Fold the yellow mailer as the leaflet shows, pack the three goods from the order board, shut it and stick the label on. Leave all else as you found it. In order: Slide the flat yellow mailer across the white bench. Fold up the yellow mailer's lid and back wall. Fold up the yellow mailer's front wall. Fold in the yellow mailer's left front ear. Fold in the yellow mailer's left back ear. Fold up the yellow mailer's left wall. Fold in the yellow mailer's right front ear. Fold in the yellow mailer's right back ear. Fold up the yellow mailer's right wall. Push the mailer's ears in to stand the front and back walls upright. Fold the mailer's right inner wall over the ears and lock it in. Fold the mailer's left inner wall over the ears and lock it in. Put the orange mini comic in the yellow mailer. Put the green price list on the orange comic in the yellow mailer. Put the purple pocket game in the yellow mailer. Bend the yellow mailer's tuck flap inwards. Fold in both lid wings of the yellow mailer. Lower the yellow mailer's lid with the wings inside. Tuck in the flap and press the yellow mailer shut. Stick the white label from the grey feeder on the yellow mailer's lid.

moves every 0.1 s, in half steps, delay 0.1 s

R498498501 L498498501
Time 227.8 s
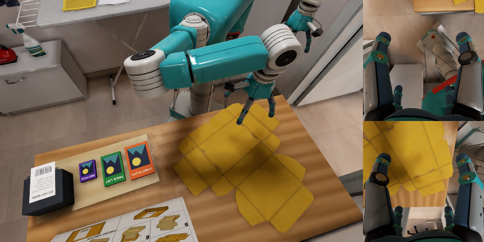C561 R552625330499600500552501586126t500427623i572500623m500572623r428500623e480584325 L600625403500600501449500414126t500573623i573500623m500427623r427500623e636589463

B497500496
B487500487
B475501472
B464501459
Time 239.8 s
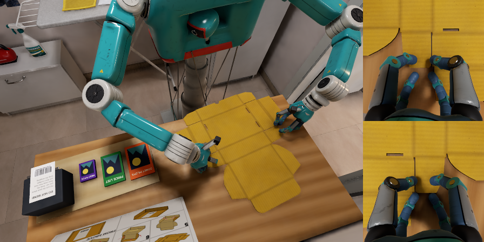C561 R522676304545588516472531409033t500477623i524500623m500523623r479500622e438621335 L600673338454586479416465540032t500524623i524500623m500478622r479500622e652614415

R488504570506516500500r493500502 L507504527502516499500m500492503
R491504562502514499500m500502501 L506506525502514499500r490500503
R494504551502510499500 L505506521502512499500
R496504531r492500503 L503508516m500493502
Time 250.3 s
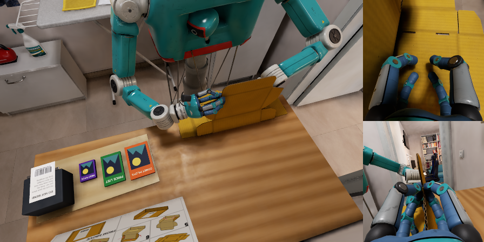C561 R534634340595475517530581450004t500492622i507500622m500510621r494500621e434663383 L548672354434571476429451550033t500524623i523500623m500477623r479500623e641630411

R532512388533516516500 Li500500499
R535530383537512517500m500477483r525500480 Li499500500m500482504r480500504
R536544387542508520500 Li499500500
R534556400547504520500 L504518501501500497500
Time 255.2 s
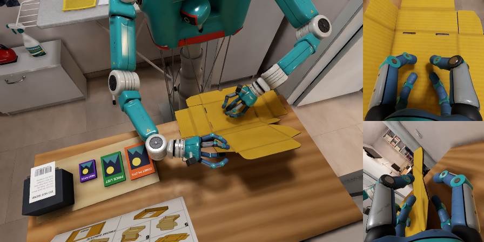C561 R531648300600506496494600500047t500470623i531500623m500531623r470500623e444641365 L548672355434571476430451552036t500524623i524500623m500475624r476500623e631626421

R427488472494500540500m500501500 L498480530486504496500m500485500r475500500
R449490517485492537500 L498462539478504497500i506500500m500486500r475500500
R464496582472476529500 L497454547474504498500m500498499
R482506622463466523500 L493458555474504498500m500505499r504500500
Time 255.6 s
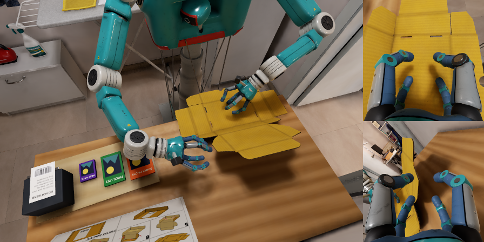C561 R517648300595532500468594490049t500469623i532500623m500531623r469500623e429632361 L548667360435570470430459559057t500531623i531500623m500461624r455500624e635625425

R498506633461462522500 L493464559474504498500m500507499r513500500
R522508630461462523500 L496476563475504500500r515500500
R545512622463462523500 L496484563475504500500
R568520608463462521500 L496492565474504498500
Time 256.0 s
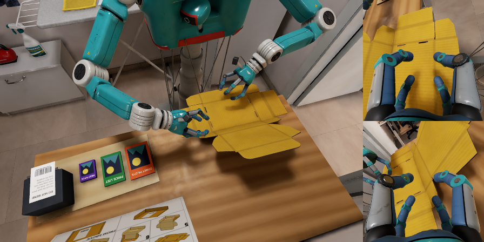C561 R518650327586549513461580455049t500469623i532500623m500532623r469500623e416631366 L546661372435564459431472567051t500532623i532500623m500467623r464500624e641626434

R584528592463462521500 L496498565474504498500
R596540571463462523500e588502468 L496508563474504498500
R602550552463464523500 L494518559474504498500
R577562533473474515500 L495532548473504496500e484552590
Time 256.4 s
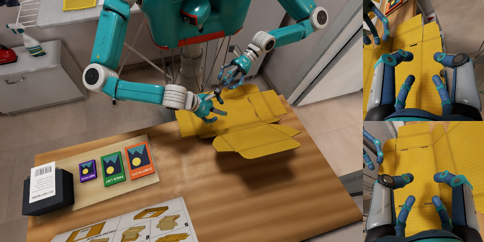C561 R536658345572567520467557425049t500469623i532500623m500532623r469500623e427630361 L546662385434556449433487573050t500532623i532500623m500468623r467500624e643633449

R532566513 L498544532473504496500e472558594
R503566503498498501500 L498536520480502498500e477542569
R497558499 L499516509e489516529
R502538499 Le497502505
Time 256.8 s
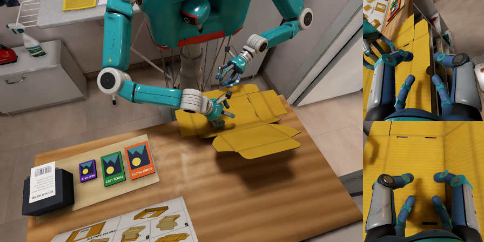C561 R543672349567572520471549418049t500469623i532500623m500532623r469500623e438634361 L545669392434548442434500575050t500532623i532500623m500468623r467500624e639643466

R498518501
Rr496500501
Rm500504502r494500501
R498514501m500505502r493500502
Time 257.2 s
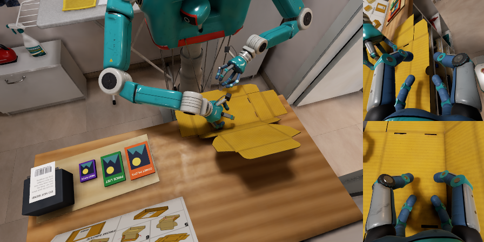C561 R543674348567572519471549418046t500469623i532500623m500528622r473500622e439635362 L545670392434548442434500575050t500532623i532500623m500468623r467500624e638644467

Rm500506503r492500502
R498516501m500507503r491500503 L503504497
R498518501 L512522492500502500500e498502507
R498520501m500508503r490500503 L517534482e499502503
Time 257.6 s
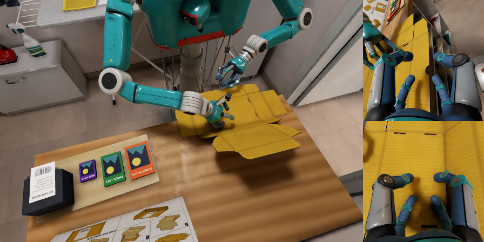C561 R543674348567572519471549418046t500469623i532500623m500528622r473500622e439635362 L546670391434548443434500575050t500532623i532500623m500468623r467500624e638644467

Rm500509503r489500503 L518522465e502496480
R498522501m500510503r488500503 L513498456e507488464
Rm500511503r487500503 L508474472502502499500e508484468
Rm500512503r486500503 L503460489503502497500e511484475
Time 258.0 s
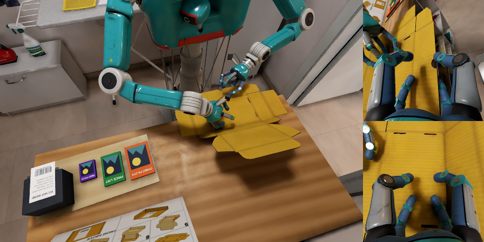C561 R543674348567572519471549418046t500469623i532500623m500528622r473500622e439635362 L549673385433548443435500576050t500532623i532500623m500468623r467500624e639643463

Rm500513503r485500503 L503452489504502494500
Rr484500503 L504450480504502494500r503500499
Rm500514503r483500503 L507450470504504494500
Rm500515503r482500503 L507458460504504494500r510500498
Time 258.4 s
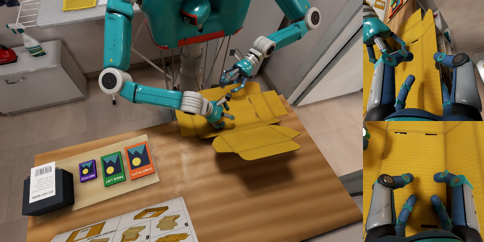C561 R544674348567572519471549418046t500469623i532500623m500528622r473500622e439635362 L549664382434553446436499577050t500532623i532500623m500468623r460500624e641639457

Rr480500503 L510468448504504492500r513500498
Rm500515503r479500503 L511480444505506490500r516500497
Rm500516504r479500503 L508494442508510487500r517500497
Rm500517504r478500503 L507506445509510484500r516500497
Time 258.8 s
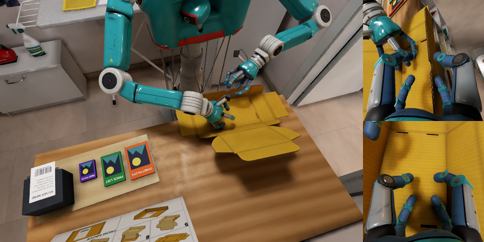C561 R544674348567572518471548417047t500469623i532500623m500529622r473500622e439635362 L551659373436559452439499580050t500532623i532500623m500468623r462500624e643631445

Rr477500503 L507512451508510485500r515500497
Rm500518503r476500503 L506516462506508487500r510500498
Rm500519503r475500503 L505518471505506490500
Rr474500503 L504516480504504492500r502500500
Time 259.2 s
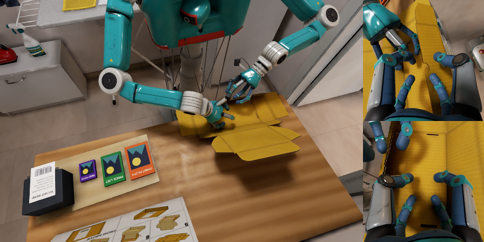C561 R544674348567572518471548417047t500469623i532500623m500529623r472500622e439635362 L552662365439568460445500583050t500532623i532500623m500468623r476500621e642624433

Rm500520503 L503510491r498500501
Rm500521503r473500502 L503500501498500501500r496500502
Rr472500502 L499486517492494509500r493500502
Rm500522503r471500502 L497478535491490516500r492500503
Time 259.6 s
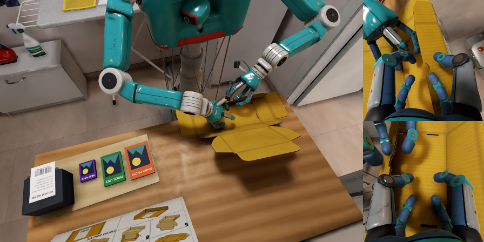C561 R544674348567572518471548417047t500469623i532500623m500529623r472500623e439635362 L552662365439569460445500584050t500532623i532500623m500468623r478500621e641623431

Rr470500502 L496482546489488516500r491500503
Rm500523502 L506482549494488519500t500506500i505500500m500495500r485500502
Rm500523502r469500501 L542470551511488520500t500513500i513500500m500487500r476500501
Rm500524502 L580460549528488520500m500488500r477500499
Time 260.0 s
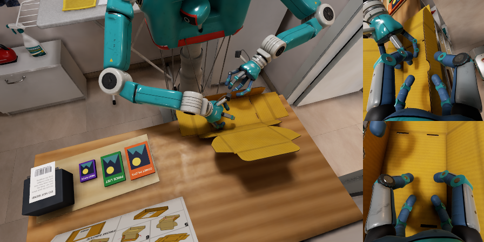C561 R544674348567572519471549417047t500469623i532500623m500529623r472500623e439635361 L553658374435558452438496579056t500535623i534500623m500466623r466500624e644628443

Rr468500501 L602470540535488522500r487500499
Rm500524502r468500501 L609486529535490522500r499500499e539428578
Rr468500501 L616506518536488520500r505500500e522462577
Rm500525501r467500501 L614526512537490521500e507492559
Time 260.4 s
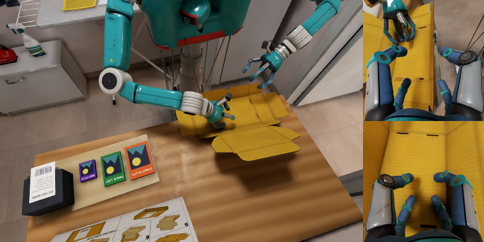C561 R544673348567571519471549417048t500469623i532500623m500530623r471500623e439635361 L575653382430559460435468569075t500544623i544500623m500456623r451500623e656611459

L600552496537490523500e495524529
Rr467500500 L575570485535490522500
Rr467500500 L540552487523494513500
Rr467500500 L513520496
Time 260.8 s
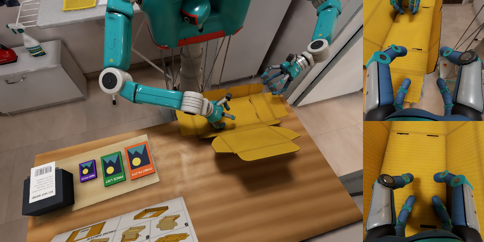C561 R544673348567571519472549417049t500469623i532500623m500532623r470500623e439635361 L594664382423556469437443552076t500544623i544500623m500456623r455500623e655614466

Rr467500500
Rr466500500 L497498499500498500500
L499498498
hold
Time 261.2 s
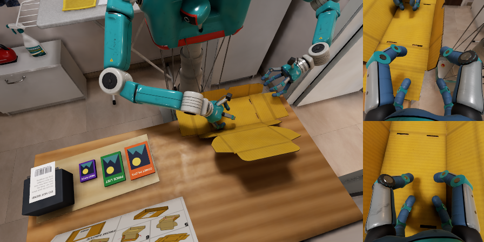C561 R544673348567571519472549417050t500469623i532500623m500532623r469500623e439635361 L594665382423556469437441551076t500544623i544500623m500456623r455500623e655616466

hold
hold
Rr465500500
L501500497
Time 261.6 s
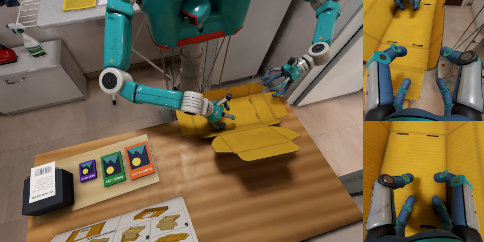C561 R544673348567571519472549417050t500469623i532500623m500532623r469500623e439635361 L595665382423556469437441551076t500544623i544500623m500456623r455500623e655616466

Rm500523502
hold
L499498498
hold
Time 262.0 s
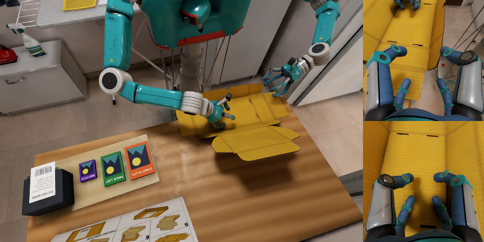C561 R544673348567571519472549417050t500469623i532500623m500532623r469500623e439635361 L595665382423556469437441551076t500544623i544500623m500456623r455500623e655616466

Rr464500499 L485500492500502500500
L462504481500506500500
L458502468500508500500
L476492460500508500500
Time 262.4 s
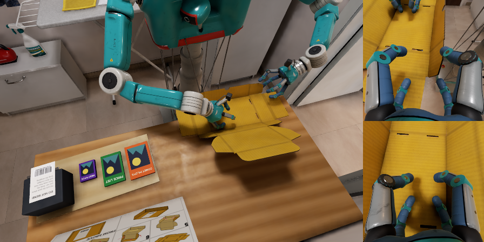C561 R544673348567571519472549417050t500469623i532500623m500532623r469500623e439635361 L590666379422556472439441553076t500544623i544500623m500456623r455500623e654618463

Rm500522502 L488480445500510500500
L483472430502514499500
L463472422500518500500
Rm500521502 L438478430500518500500r502500500
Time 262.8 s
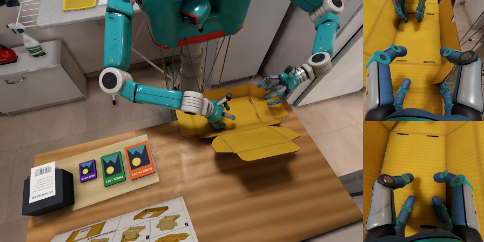C561 R544673348567571519472549417051t500469623i532500623m500533623r468500623e439635361 L585661367420556479444441558076t500544623i544500623m500456623r454500623e650620449

L418490451500522500500
L406502479500526500500r503500500
L409512505500526500500
L424518525500524500500r503500500
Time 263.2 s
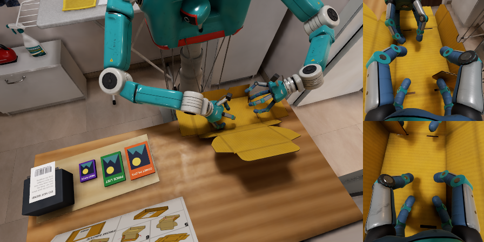C561 R544673348568571519471549418050t500469623i532500623m500533623r468500623e439635361 L567660359417556494455441567076t500544623i544500623m500456623r455500623e641623431

L449518530500518500500e487508487
Rm500520502 L475510521e497502499
Rr465500499 L495480510
L504436505r499500500
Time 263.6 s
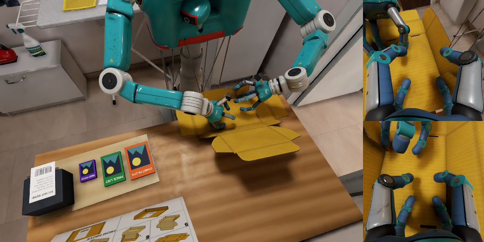C561 R544673348568571519471549418050t500469623i532500623m500533623r468500623e439635361 L558663365417556502462441571076t500544623i544500623m500456623r457500623e637625427

L522408503
Rr466500500 L549406509
Rm500519502 L580432507500496500500r499500500
L608468495499486503500r499500500
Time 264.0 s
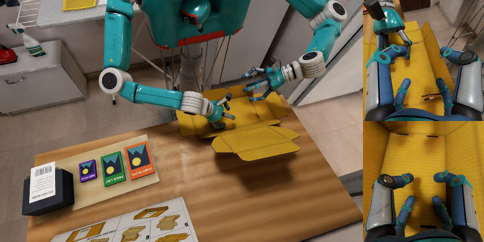C561 R544673348568571519472549418051t500469623i532500623m500533623r468500623e439635361 L565645367417556501462441571076t500544623i544500623m500456623r456500623e643617429

L620504481499480504500
L620526468502478506500r499500500
L607542454500478506500
Rm500518502 L590560442499478504500
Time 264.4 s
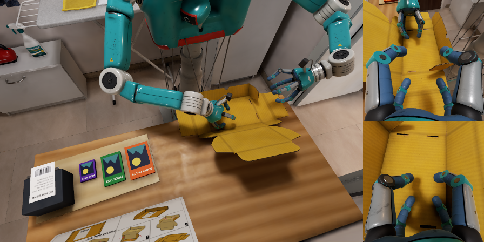C561 R544673348568571519472549418051t500469623i532500623m500533623r468500623e439635361 L591646361416553489454440565076t500544623i544500623m500456623r456500623e648615438

L564580439499478503500
L534596438499478503500
L512584454501482502500
L502542476
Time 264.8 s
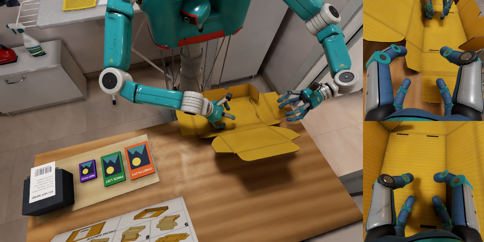C561 R544673348567571519471549418050t500469623i532500623m500533623r468500623e439635361 L602664349417550476446439558076t500544623i544500623m500456623r456500623e643623434

hold
Rm500517502
hold
L484498495
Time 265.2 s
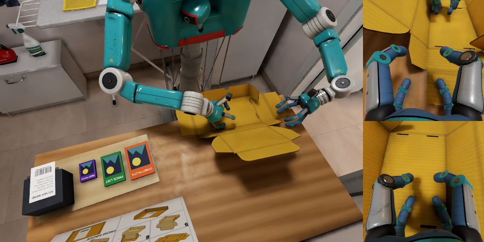C561 R544673348568571519472549418050t500469623i532500623m500533623r468500623e439635361 L602667347418550474445439557076t500544623i544500623m500456623r456500623e640625432

L454498490
L446492495
Rm500516502 L462478513498498501500e517492520
Rr467500500 L471464533498496501500
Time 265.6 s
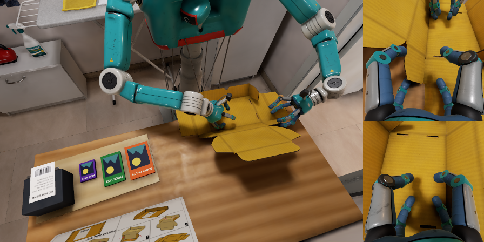C561 R544673348568571519472549418050t500469623i532500623m500533623r468500623e439635361 L594666346418550474445439557076t500544623i544500623m500456623r456500623e639626431

L458454546501494502500
L438452542501494502500
L418462527500494500500
L408480503501490502500m500502500
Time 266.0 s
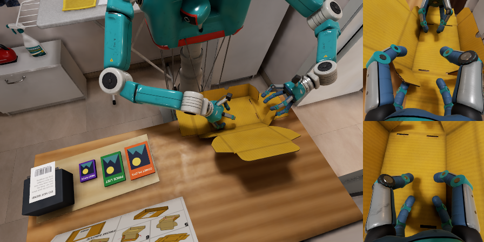C561 R544673348567571519471549418050t500469623i532500623m500533623r468500623e439635361 L584657355419550470442439554077t500544623i544500623m500454623r456500623e646622440

Rm500515502 L408502476499484503500
L419520460499484503500
L442530454500486500500m500502500
L468530460500488500500m500502501
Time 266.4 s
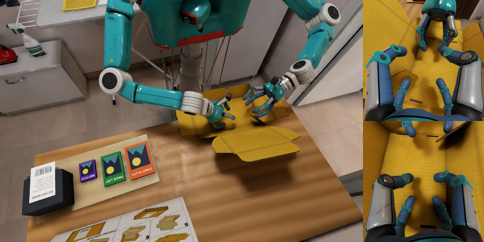C561 R544673348568571519471549418050t500469623i532500623m500533623r468500623e439635361 L566659349422550462437439548076t500544623i544500623m500455623r456500623e643623434

L485518473
L498484488500498500500
Rm500514502 L505436496
L524408502m500499500
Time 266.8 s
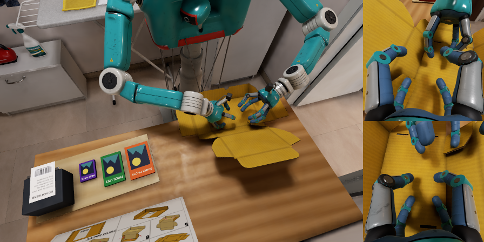C561 R544673348567571519471549418050t500469623i532500623m500533623r468500623e439635361 L563659345424550458435439545074t500544623i544500623m500457624r456500623e639624430

L549406509
L572432531506484511500t500502500i502500500m500497499r498500500e549456559
L586466562514458529500e561470612
L587494591519438544500t500502500r498500500e559474649
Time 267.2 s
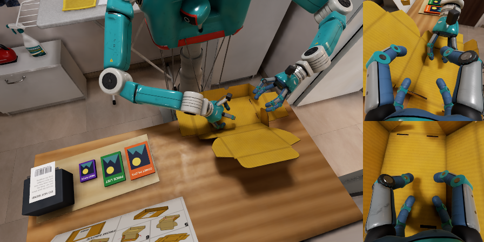C561 R544673348568571519472549418050t500469623i532500623m500533623r468500623e439635361 L575642349425547453435434538077t500545623i545500623m500455623r455500623e647613435

Rm500513502 L574508606521432550500e547456651
L548516600519442544500m500499500e533424609
Rr468500500 L527522580516454535500e518418555
L518526559513460527500
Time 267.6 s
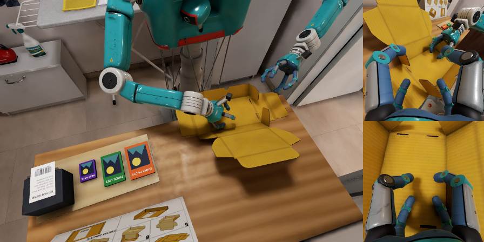C561 R544673348567571519471549418050t500469623i532500623m500533623r468500623e439635361 L589645370440534428451413499079t500546623i546500623m500454623r454500623e658602464

L511526558511462528500
L506552557515454531500
Rm500512502 L500584557517442539500
L499574540515454531500
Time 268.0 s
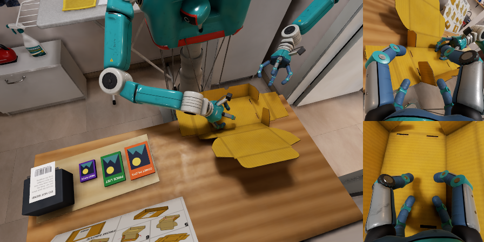C561 R544673348568571519471549418050t500469623i532500623m500533623r468500623e439635361 L592654382458531414476405478080t500547623i546500623m500454623r454500623e659597470

L500532519507478515500
L500504500
hold
hold
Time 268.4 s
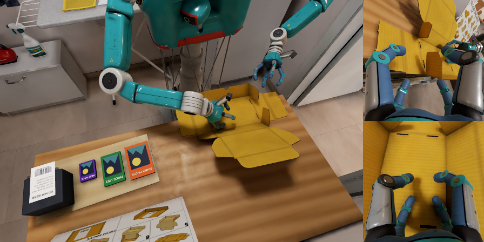C561 R544673348568571519471549418050t500469623i532500623m500533623r468500623e439635361 L591662386469531410490405471080t500547623i546500623m500454623r454500623e657607471

Rm500511502 L501498497
hold
L501498497
hold
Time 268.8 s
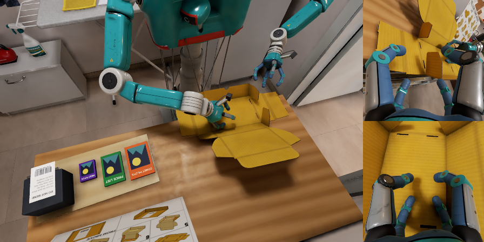C561 R544673348568571519471549418050t500469623i532500623m500533623r468500623e439635361 L592662386469531410490405471080t500547623i546500623m500454623r454500623e657607471

L501498497
hold
Rm500510502
Rr469500501 L499508498
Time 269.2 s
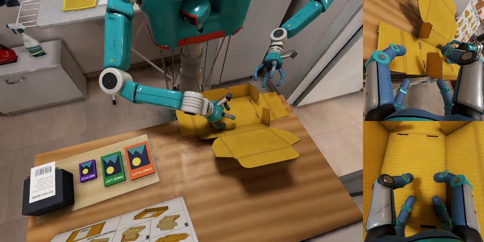C561 R544673348568571519471549418050t500469623i532500623m500533623r468500623e439635361 L592662386469531410490405471080t500547623i546500623m500454623r454500623e657607471

L501536497
L504552488500502500500
L511536463
L514512447
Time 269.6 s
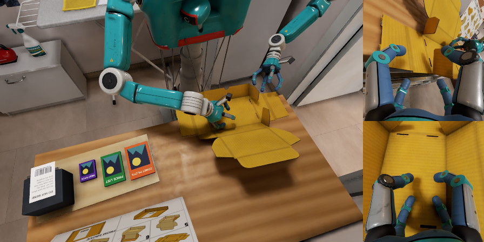C561 R544673348567571519471549418050t500469623i532500623m500533623r468500623e439635361 L593669384468531410490405471080t500547623i546500623m500454623r454500623e656611471

Rm500509502 L512496454
L507486470502504499500
L506466485502516499500
L506452494504526499500
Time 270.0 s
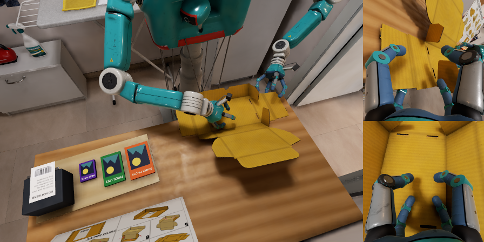C561 R544673348567571519471549418050t500469623i532500623m500532623r468500623e439635361 L594668376466531411489405471080t500547623i546500623m500453623r454500623e656612466

L501458497506526498500
L496468495505522496500
L494474496503520497500m500503500
Rm500508502 L494474496504520499500m500504500
